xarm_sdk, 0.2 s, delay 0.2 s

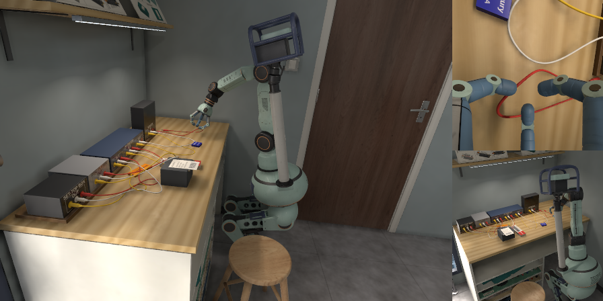R 412 -83 65, 40 29 -87, 85 -46 24, 30, tips 0 -24 133, 20 11 132, -20 12 132. Base. Camera 155 1435 569, 4 -92 -39, -99 -7 7
arm.set_servo_cartesian([412.4, -83.3, 65.3, 164.8, -25.4, 68.2])
arm.set_gripper_position(181)
arm.move_thumb(0.0, -23.8, 132.7)
arm.move_index(19.6, 11.2, 132.3)
arm.move_middle(-19.8, 11.6, 132.3)
base.move(0.0, 0.0, 0.0)

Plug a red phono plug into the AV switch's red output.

arm.set_servo_cartesian([486.4, -86.1, 65.8, 162.9, -26.9, 53.2])
arm.set_gripper_position(192)
arm.move_thumb(0.0, -24.0, 132.7)
arm.move_index(20.3, 11.6, 132.6)
arm.move_middle(-20.8, 11.8, 132.1)
